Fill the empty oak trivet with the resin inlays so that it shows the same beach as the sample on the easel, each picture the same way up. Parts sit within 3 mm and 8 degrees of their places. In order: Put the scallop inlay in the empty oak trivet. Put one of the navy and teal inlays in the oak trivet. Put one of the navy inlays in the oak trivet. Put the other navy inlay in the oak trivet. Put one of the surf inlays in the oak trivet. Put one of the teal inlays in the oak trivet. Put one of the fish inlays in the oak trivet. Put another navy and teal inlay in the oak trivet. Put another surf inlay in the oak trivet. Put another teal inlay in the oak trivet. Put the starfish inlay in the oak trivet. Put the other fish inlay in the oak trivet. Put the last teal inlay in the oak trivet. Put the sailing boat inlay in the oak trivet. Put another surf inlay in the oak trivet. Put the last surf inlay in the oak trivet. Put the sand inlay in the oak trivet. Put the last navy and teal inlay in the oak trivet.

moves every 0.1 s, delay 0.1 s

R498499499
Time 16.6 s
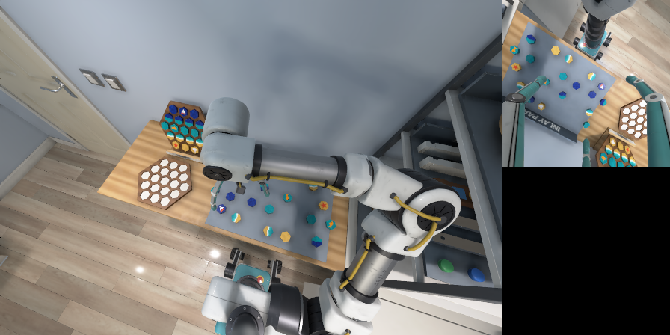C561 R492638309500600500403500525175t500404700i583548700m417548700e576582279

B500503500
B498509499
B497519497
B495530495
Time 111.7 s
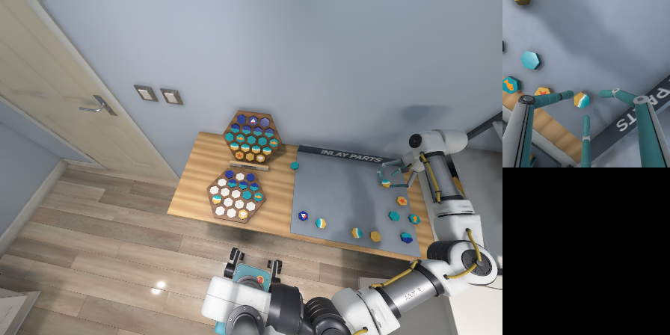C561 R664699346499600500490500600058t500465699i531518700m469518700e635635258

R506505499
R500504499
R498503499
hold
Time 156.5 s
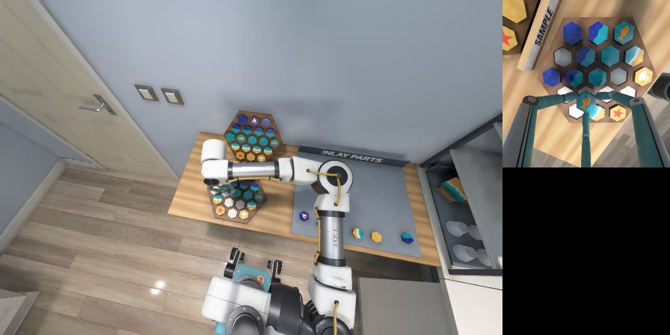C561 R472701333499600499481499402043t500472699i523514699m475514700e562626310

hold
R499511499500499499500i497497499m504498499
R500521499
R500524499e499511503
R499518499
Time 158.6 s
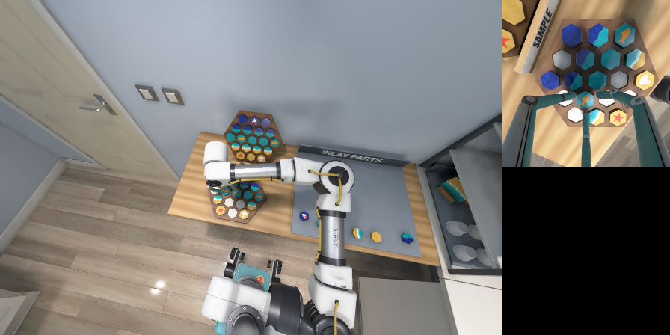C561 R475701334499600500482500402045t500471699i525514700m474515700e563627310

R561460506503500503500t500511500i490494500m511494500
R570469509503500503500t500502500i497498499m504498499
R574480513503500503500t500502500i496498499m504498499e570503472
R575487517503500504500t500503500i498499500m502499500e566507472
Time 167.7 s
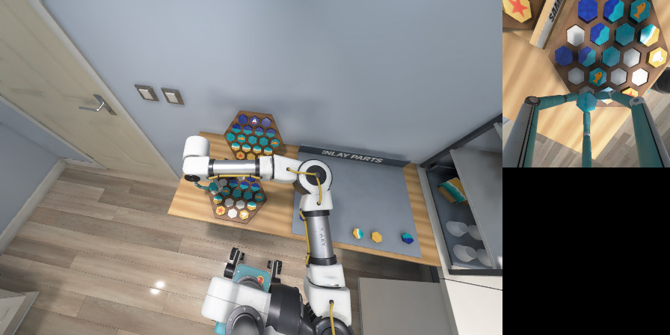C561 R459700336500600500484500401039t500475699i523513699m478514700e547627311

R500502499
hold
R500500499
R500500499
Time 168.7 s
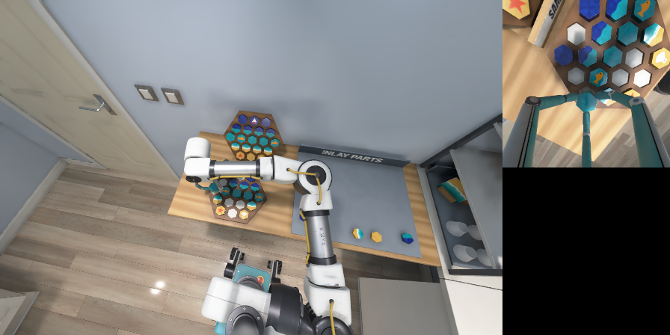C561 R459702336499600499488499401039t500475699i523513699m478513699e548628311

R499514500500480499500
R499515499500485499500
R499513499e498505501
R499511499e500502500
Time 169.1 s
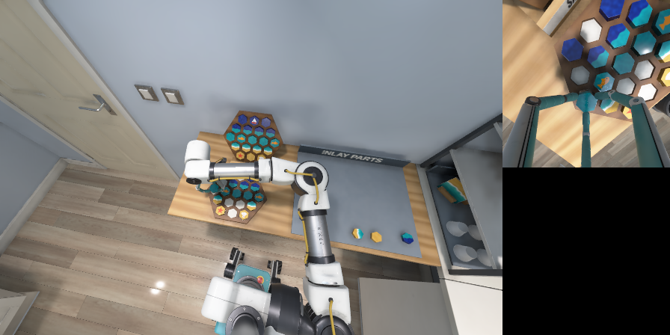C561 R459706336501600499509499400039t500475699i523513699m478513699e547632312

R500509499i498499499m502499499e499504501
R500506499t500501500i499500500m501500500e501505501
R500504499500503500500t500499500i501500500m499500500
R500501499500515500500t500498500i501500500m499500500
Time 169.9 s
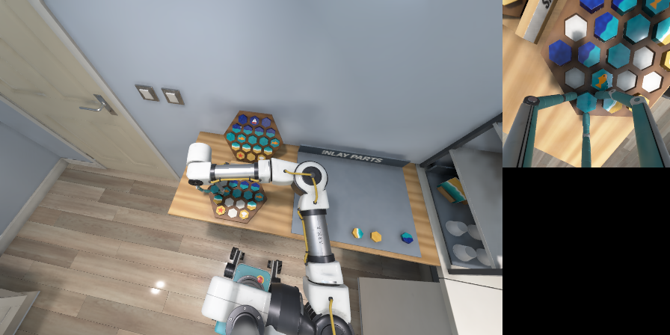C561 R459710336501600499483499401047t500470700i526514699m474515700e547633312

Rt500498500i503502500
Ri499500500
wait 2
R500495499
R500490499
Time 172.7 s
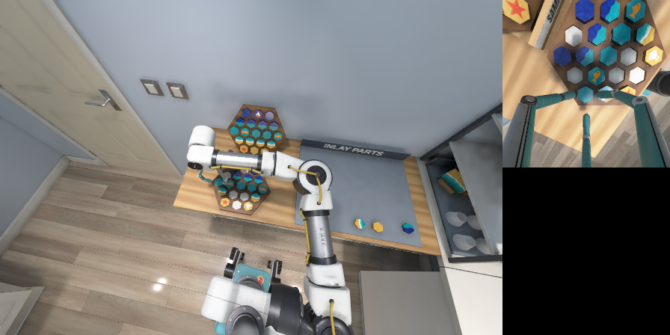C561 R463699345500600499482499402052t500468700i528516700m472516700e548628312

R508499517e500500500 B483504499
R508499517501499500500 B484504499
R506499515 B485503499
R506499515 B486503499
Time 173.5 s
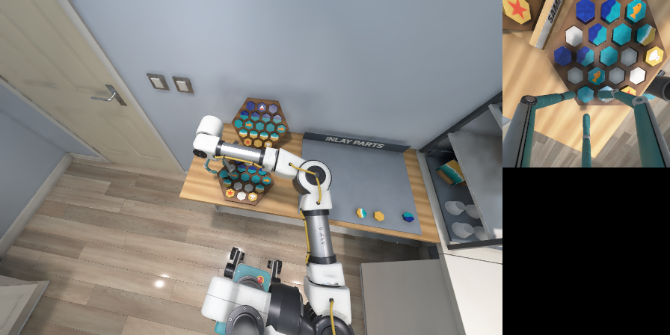C561 R469699357500600499483499401052t500468700i528516700m472516700e548630312

R502499506 B494501500
R501500504 B496501500
hold
hold
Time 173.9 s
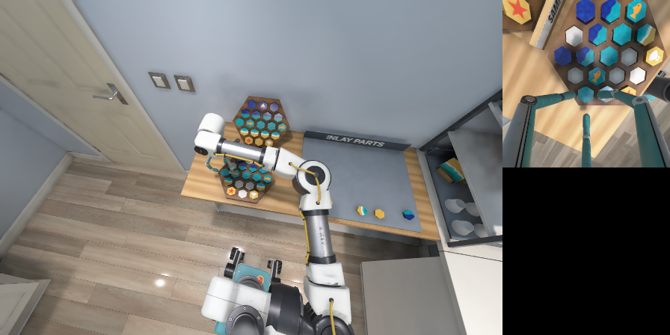C561 R469699359500600499483499401052t500468700i528516700m472516700e548630312

hold
hold
R511497495t500499500i501501500m498501500
R526495491t500497500i502501500m497501500
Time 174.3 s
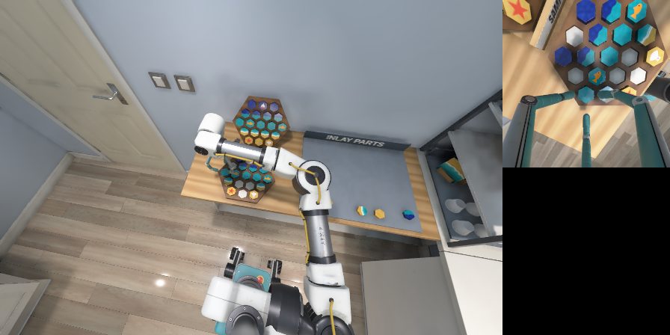C561 R470699359500600499483500401052t500468700i528516700m472516700e548630312

R547493486500499500500i502501500
R562491481e567494491
R572492478500498500500e575495486
R577493476e578496480
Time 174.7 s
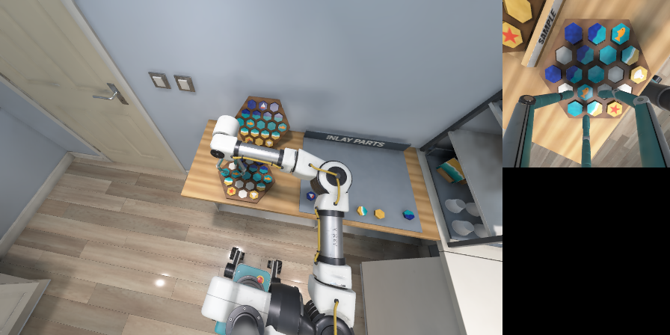C561 R488697354500600500484500401057t500465700i530518700m470517700e569628309

R578495475e577499475
R578496475499499500500e573501471
R577497475499498500500e569503467
R576499476e568506462
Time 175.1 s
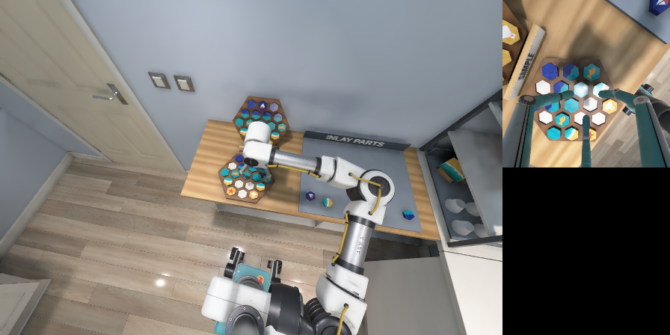C561 R515695346499600500486500401057t500465700i530518700m470517700e595628300

R576499477499498499500e563507459
R576501476e560508455
R577502476499499499500e558512451
R577503476500499499500e555514447
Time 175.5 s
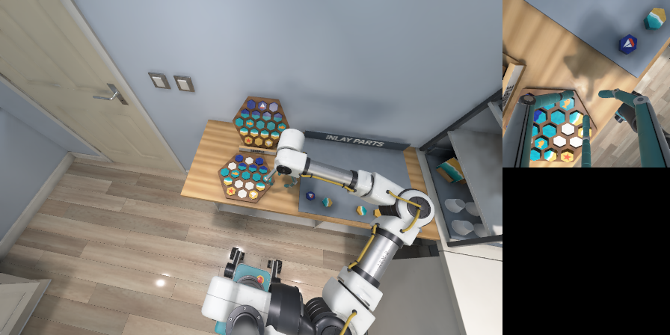C561 R537696339499600500488500401057t500465700i530518700m470517700e611630290

R576503476500498499500e550515445
R572504477e543512445
R561505480
R546506485499499499500
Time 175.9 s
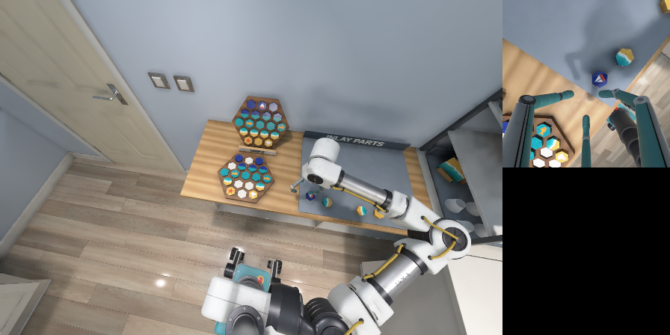C561 R565698332500600501490501401057t500465700i530518700m470517700e631635267

R527507491
R511507496
R502505499
R498503499
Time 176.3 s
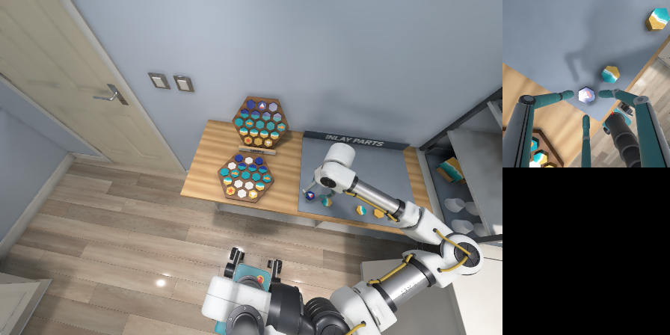C561 R572700330500600500490500400057t500465700i530518700m470517700e634637263

R498502499
hold
hold
hold
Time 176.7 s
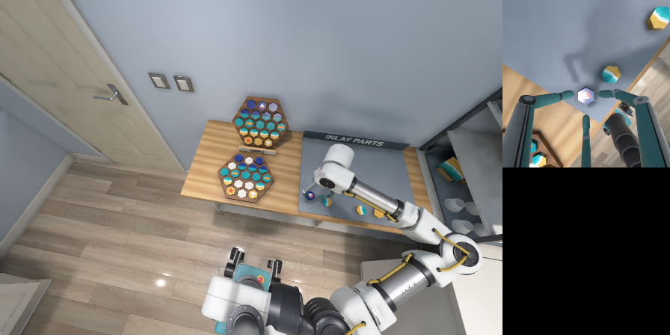C561 R572701330500600500490500400057t500465700i530518700m470517700e634638263

R499510499500501500500
R499521499500502501500
R499526499
R499522499t500503500i498498500m503499500
R498514499501501500500t500505500i496497500m504498500
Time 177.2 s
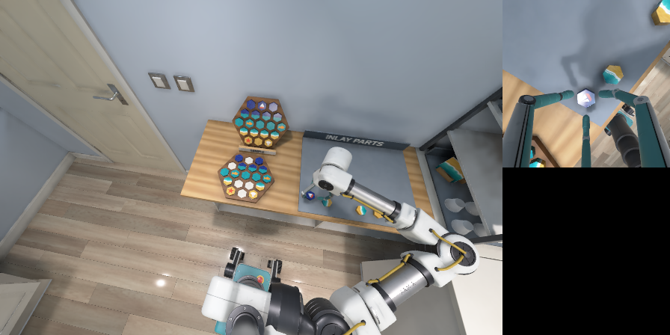C561 R572708329499600500489500401057t500465700i530518700m470517700e635642262

R498509499t500505500i496498500m504498500
Rt500505500i495498500m504497500
R499502499t500505500i495498500m504497500
Rt500505500i496497500m504497500
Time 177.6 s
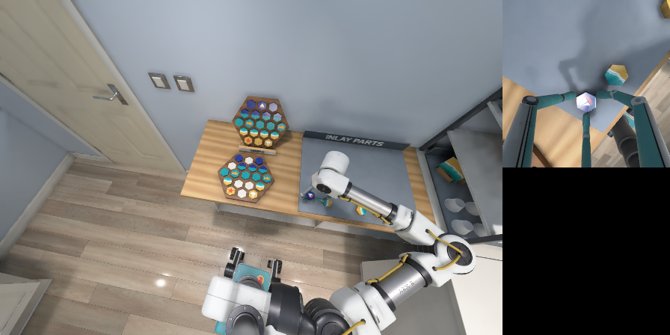C561 R572711329499600500488500401045t500472700i525515700m475515700e635643262

Rt500502499i498498499m502499499
Rt500503499i497498499m504498499
hold
R499496500
R499491500
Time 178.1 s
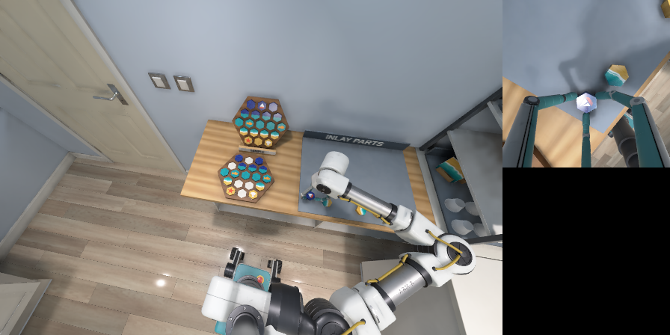C561 R572711329499600500488500401043t500473699i524514699m475514699e635643262

R495481502500501500500e497490503
R488470506500503500500e492483510
R474463515500509500500
R458464527500517500500
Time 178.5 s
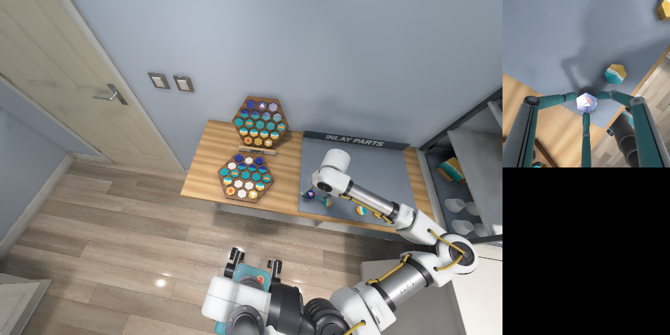C561 R570705330499600500486500401043t500473699i524514699m476514699e632638265

R444470536500524500500
R436478542500527500500e454481555
R433486543500528500500e448482554
R433491544501528500500e445484550
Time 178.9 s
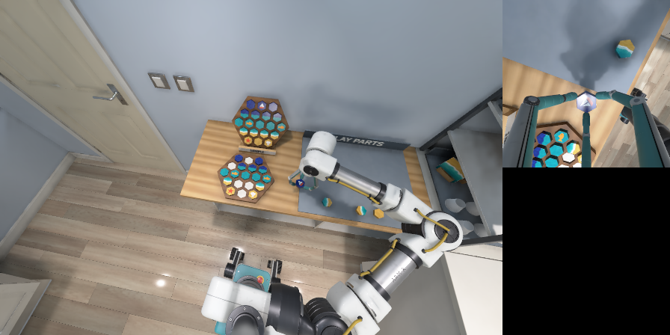C561 R552695342499600500460500408043t500473699i524514699m476514699e617631283

R433495544501528500500
R432498544501528500500
R432500544501528500500
R432503544501528500500e432497536
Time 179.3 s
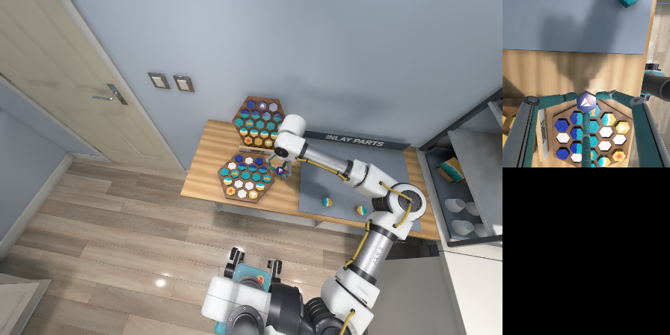C561 R530694357500600500433500426043t500473699i524514699m476514699e596628299

R433504544502529500500
R434506543502529501500
R441506538502526501500
R452507531501521501500
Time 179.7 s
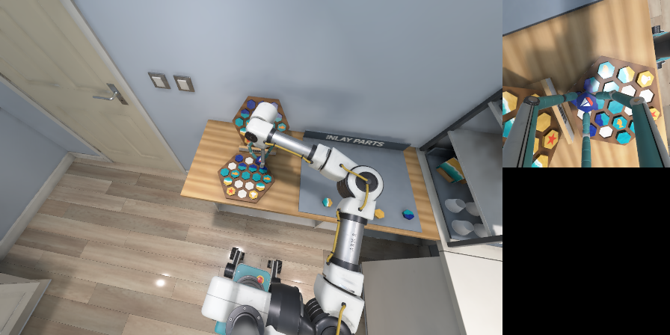C561 R511696370500600500414500449043t500473699i524514699m476514699e578627307

R468506521501514500500
R482505510501508500500
R493505503i496499499
R499504500e500502500
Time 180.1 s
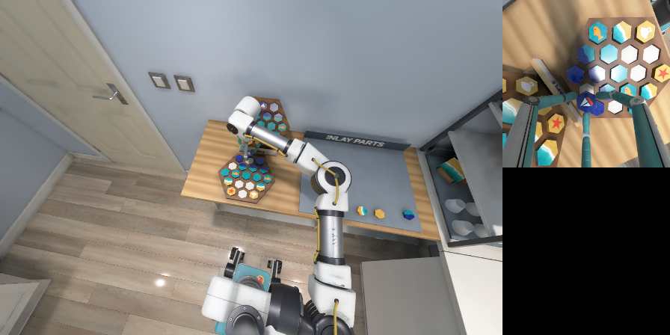C561 R499698379500600500405500468043t500473699i524514699m476514699e562630311

R500503499
R500502499501500500500
R499501499
hold
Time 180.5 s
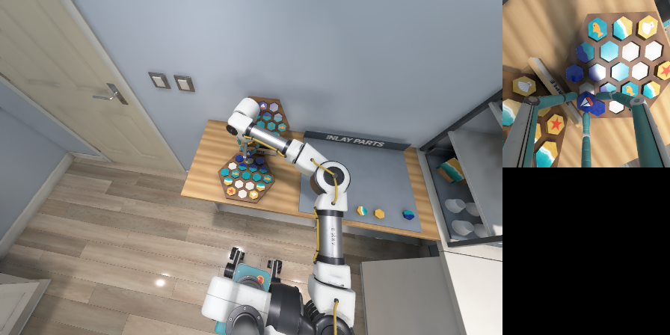C561 R498700379500600501405500468043t500473699i524515699m475514700e562630311

hold
hold
R502512496500502499500
R505523493500503499500
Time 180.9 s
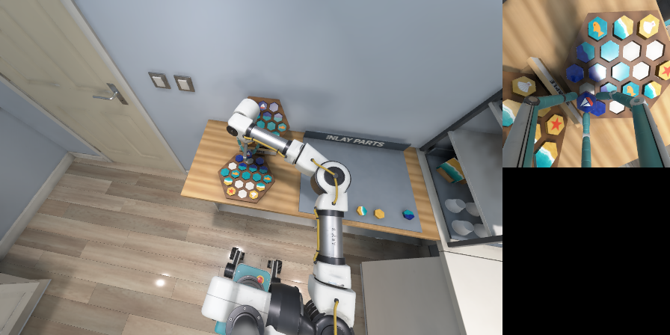C561 R498700379500600502405500468043t500473699i524515699m475514700e562631311

R505526493499503499500
R503519496e504509501
R500513498e499504501
R499509499t500501499i497498499m503498499e500503500
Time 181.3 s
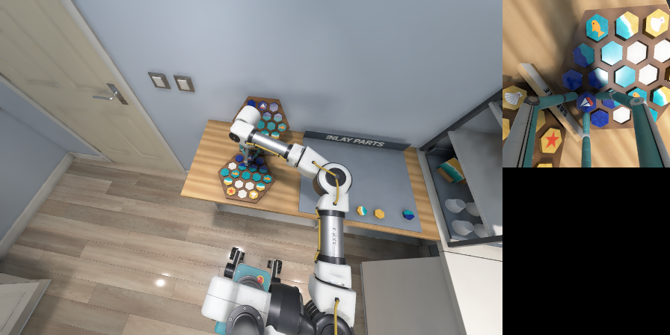C561 R500708377501600501404501471043t500473699i524515699m475514700e565634311

R499506499t500501500i499499500m501499500e499504501
Rt500499500i501500500m499500500
R498501499500497499500t500499500i501501500m499501500
R498500499501494500500t500498500i502501500m498501500
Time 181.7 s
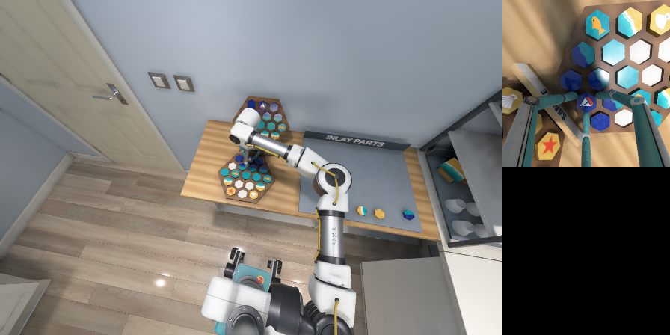C561 R500710377501600501404501471045t500472699i525515699m475514700e565634311

R498500499501494500500t500497500i502502500m498502500
R499500499500496500500i503502500m498502500
hold
R498499499i504502501
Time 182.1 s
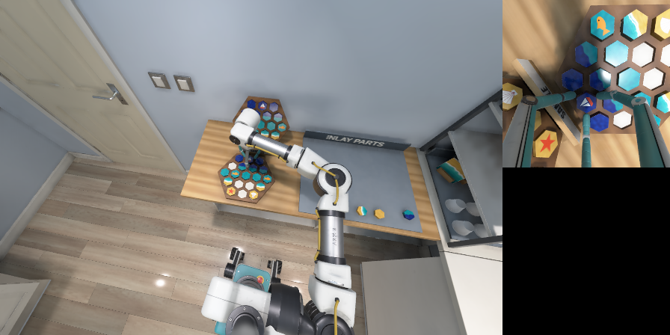C561 R500710377501600501406501465049t500469699i526516699m473516699e565635311

hold
Rm499501500
R499497499
R499492499
R503482496i502501500
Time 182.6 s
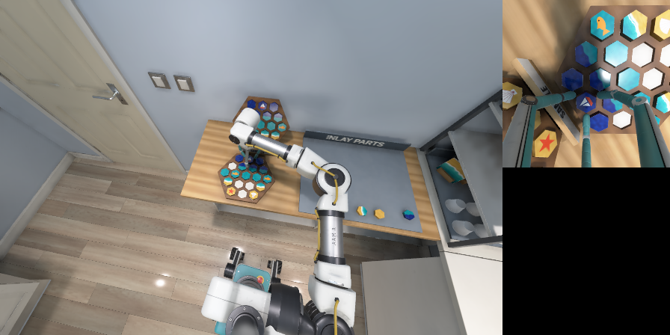C561 R500710377501600501406501465051t500469699i527517699m472516699e565635311

R511470491501499500500i499499500m501499500
R526464482500496500500t500496500i502500500m497501500
R543466471500493500500e551480482
R558473463499491500500e565483475
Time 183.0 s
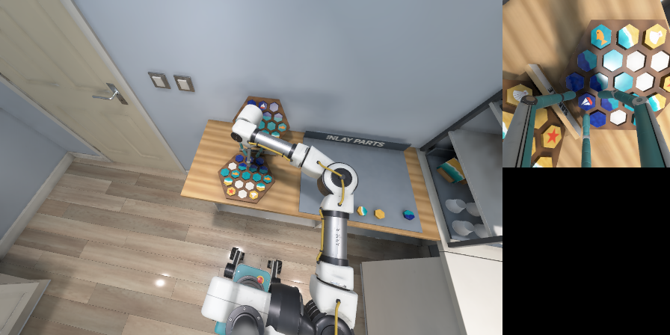C561 R505701374501600502407501463055t500466699i529517700m471517699e575629308

R565481458499490500500e572488469
R568488455499490500500e572496465
R568494455499490500500e570501461
R568495456499490500500e565502457
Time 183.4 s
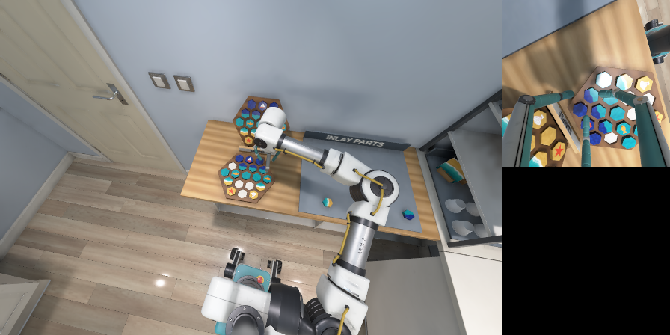C561 R524695362500600502411501454057t500465699i530518700m469517699e593626300

R568498455498489499500
R568500455498489499500
R568502455498489499500
R568503455499490500500e552514442
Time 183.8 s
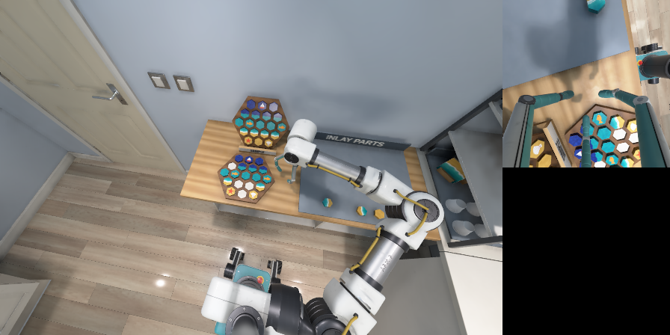C561 R547694348500600501418501443057t500465699i530518700m469517699e615627284

R568504456499490500500e547513438
R568506456499490500500e544514435
R567507457499489499500
R560507461499490499500
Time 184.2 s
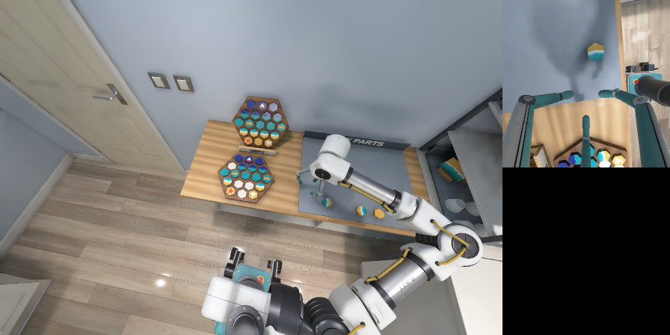C561 R574696332499600501426500433057t500465699i530518700m469517699e635633259

R548506468499492499500
R532506478499495499500
R516506488
R505506495
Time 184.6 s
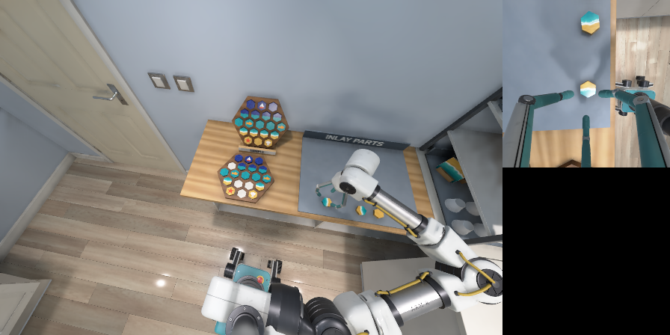C561 R589699322500600500432500426057t500465699i530518700m469517699e640638246

R500505499
hold
R498501500500500500500
hold
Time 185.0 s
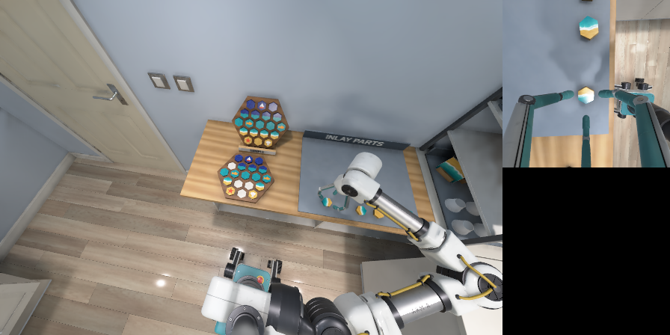C561 R590701321500600500433500426057t500465699i530518700m469517699e641638246

hold
R499499499
hold
R499499499
hold
R499501499
R499510499
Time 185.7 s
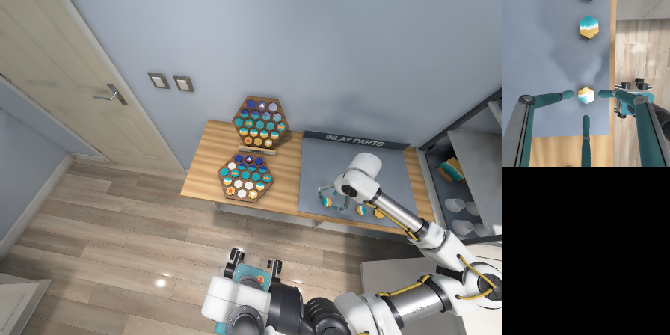C561 R590701321500600500433500426057t500465699i530518700m469517699e641639246

R499519499
R499523499e502509497
R499521499t500502500i497498500m502499500e502505496
R499515499t500505500i495497500m504498500e501503497
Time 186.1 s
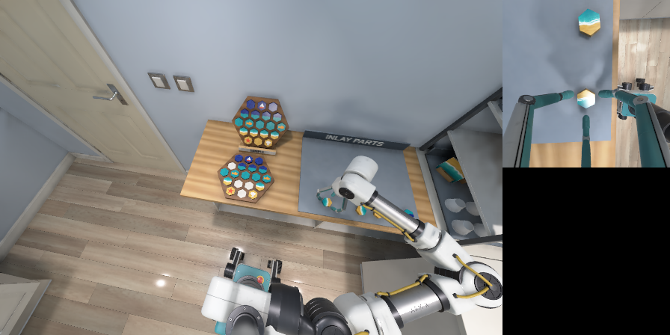C561 R590707321500600500433500426057t500465699i530517700m469517699e641641246

R498510499m504498500e501504498
Rt500505500i495497500m504498500
Rt500505500i495497500m504498500
Ri495497500m504498500
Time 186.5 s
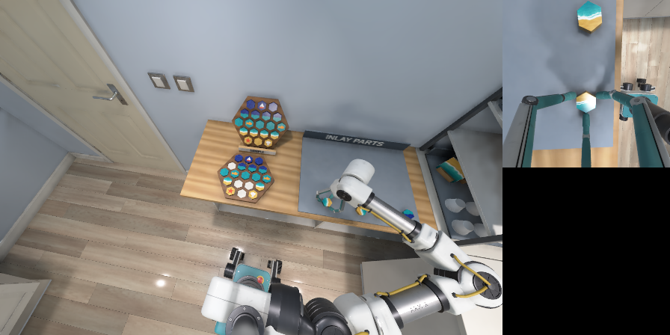C561 R590711321500600500433500426045t500471699i524514700m474515699e641641245

Rt500501500i498499499m501499500
Rt500502499i496498498m504498499
hold
R499496500
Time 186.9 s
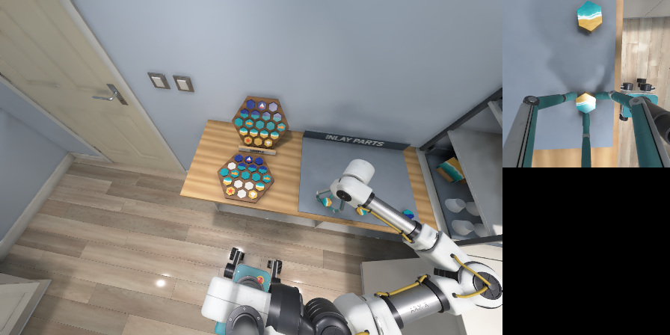C561 R590711321500600500433500426043t500472699i523513699m474515700e641641245

R499491499
R494481501500502500500
R485470502500505500500
R469463507500512500500
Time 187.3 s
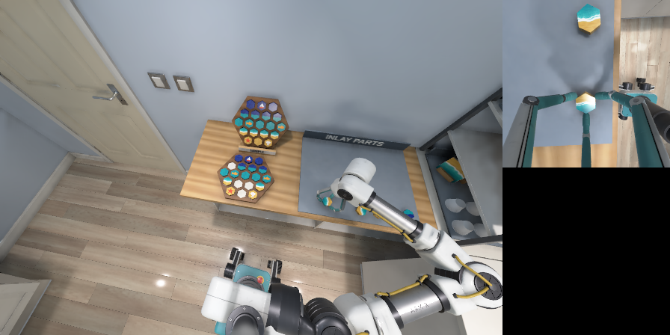C561 R589706322500600500431500427043t500472699i523513699m475515700e640640246

R449465511500523499500
R432472515500532500500e475473548
R423480518499537500500e468472555
R420487518499538500500e463474556
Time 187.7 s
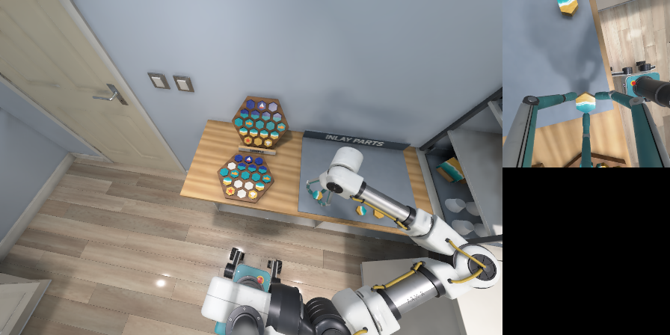C561 R569696326500600500412500452043t500472699i523513699m475515700e633631261

R419493518500539500500e459478555
R418498518500539500500e455481553
R418500518501539501500e450482551
R419502518500539501500e446483548
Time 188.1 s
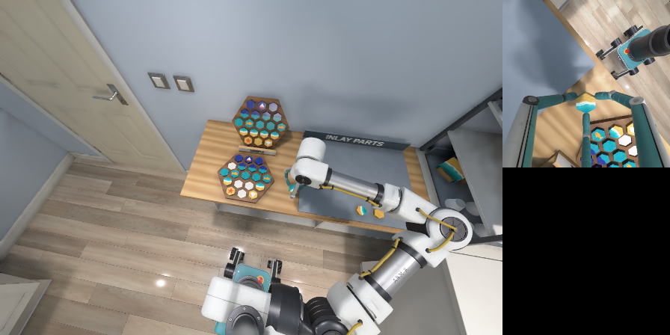C561 R546695331501600499401501490043t500472699i523513699m475515700e622624276

R419503517500539501500
R419506517500539501500i497499500m504497499
R421508518501539500500
R428508516501536500500e442494531
